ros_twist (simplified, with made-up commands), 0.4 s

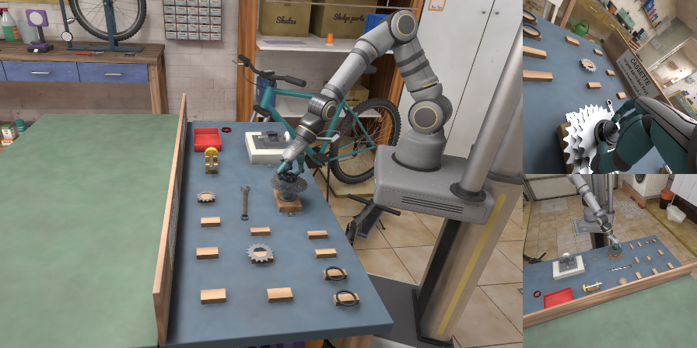R 417 245 884, 0 0 -100, 61 79 0, 23, tips 14 15 90, 13 64 91, 6 37 53. Base. Camera 278 1112 1377, 22 -85 -48, -96 -28 6

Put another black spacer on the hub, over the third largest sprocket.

twist: {linear: {x: 0.000, y: 0.000, z: -0.005}, angular: {x: 0.00, y: 0.00, z: 0.00}}
gripper: {position: 0.008}
thumb: {thumb_x: 0.000, thumb_y: 0.000, thumb_z: 0.000}
index: {index_x: 0.000, index_y: 0.000, index_z: 0.000}
middle: {middle_x: 0.000, middle_y: 0.000, middle_z: 0.000}
cmd_vel: {linear: {x: 0.000, y: 0.000}, angular: {z: 0.000}}
